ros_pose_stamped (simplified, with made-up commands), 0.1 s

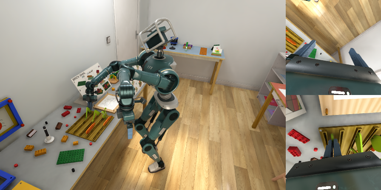R 604 -81 45, 15 31 -94, -90 43 0, 5. L 390 546 363, 0 0 -100, 0 100 0, 110. Base. Camera 492 1117 932, -25 -80 -55, -96 28 3
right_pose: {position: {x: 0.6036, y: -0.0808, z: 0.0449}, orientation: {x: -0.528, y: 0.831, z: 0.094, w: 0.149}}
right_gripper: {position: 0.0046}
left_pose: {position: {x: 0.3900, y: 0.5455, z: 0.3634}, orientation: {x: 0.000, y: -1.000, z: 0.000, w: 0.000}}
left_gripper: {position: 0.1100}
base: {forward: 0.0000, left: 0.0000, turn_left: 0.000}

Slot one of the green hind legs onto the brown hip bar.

right_pose: {position: {x: 0.6036, y: -0.0808, z: 0.0609}, orientation: {x: -0.527, y: 0.831, z: 0.094, w: 0.149}}
right_gripper: {position: 0.0000}
left_pose: {position: {x: 0.3899, y: 0.5456, z: 0.3635}, orientation: {x: 0.000, y: -1.000, z: 0.000, w: 0.000}}
base: {forward: -0.0001, left: -0.0002, turn_left: 0.000}
